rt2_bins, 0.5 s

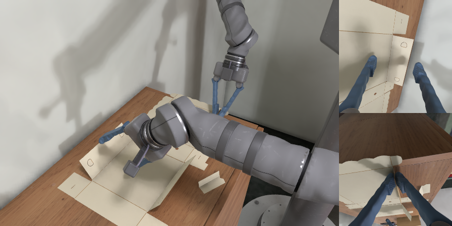R 409 -122 822, 32 35 -88, -74 67 0, 0. L 738 47 885, 51 -47 -72, 53 -50 69, 85. Camera 712 566 1426, -15 -76 -63, -98 20 0

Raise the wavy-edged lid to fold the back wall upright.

0 128 128 128 128 128 128 254 132 125 121 128 128 128 81
